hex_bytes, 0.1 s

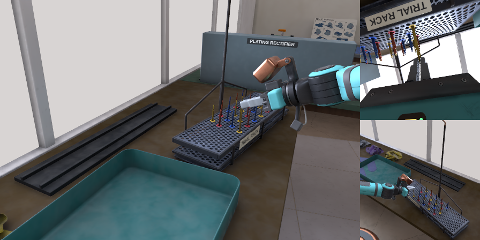R 199 279 781, -73 42 54, -61 -2 -79, 5. Base. Camera 438, 1 39 92, 100 -2 0

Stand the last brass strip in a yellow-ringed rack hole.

85C7FC820800800800F17800800800
